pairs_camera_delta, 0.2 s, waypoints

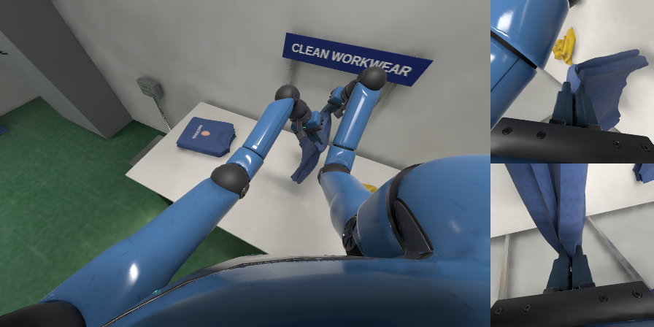R 365 -235 749, -9 9 99, -92 -40 -5, 9. L 279 -86 651, 67 53 52, -67 12 74, 8. Base. Head -15 56. Camera 1751, 0 -56 -83

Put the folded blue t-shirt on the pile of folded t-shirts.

R: position x=-2 y=+0 z=+0 rotation rx=+0.0 ry=-0.8 rz=+0.5 grip=-4 | L: position x=-2 y=+0 z=+0 rotation rx=-0.2 ry=-0.1 rz=+0.2 grip=-3 | base forward=+52 left=+49 turn_left=+1.0 | head pan=+1.0 tilt=-0.2
